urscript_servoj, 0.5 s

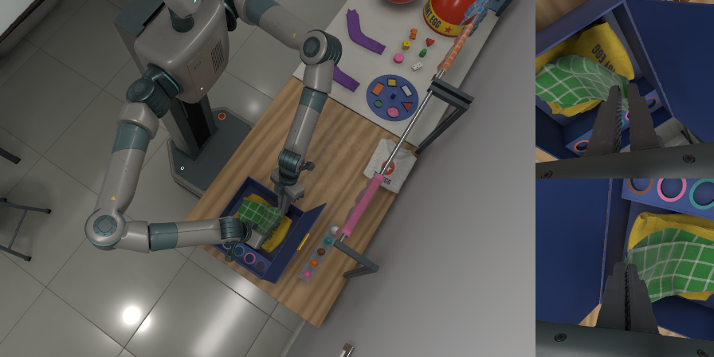R joints 108 69 -121 112 -90 51 -50, 598 -373 225, 30 26 -92, -95 1 -31, 2. L joints 111 -11 -127 83 110 -31 155, 601 -247 225, 17 -38 -91, 91 -30 30, 9. Torso joints 778. Base. Camera 709 -545 1586, -15 26 -95, 84 55 1
servoj([1.8865, 1.1958, -2.1087, 1.9539, -1.5679, 0.8930, -0.8748]) # right
rq_move(251) # right
servoj([1.9330, -0.1997, -2.2101, 1.4560, 1.9144, -0.5438, 2.7120]) # left
rq_move(237) # left
set_torso([0.778])
set_base([0.000, 0.000, 0.0000])

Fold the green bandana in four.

servoj([2.0683, 1.2507, -2.0406, 2.0214, -1.3690, 1.1818, -0.8735]) # right
rq_move(250) # right
servoj([2.0265, -0.1074, -2.0398, 1.5487, 2.0866, -0.6878, 2.6531]) # left
rq_move(247) # left
set_base([0.000, 0.000, 0.0003])
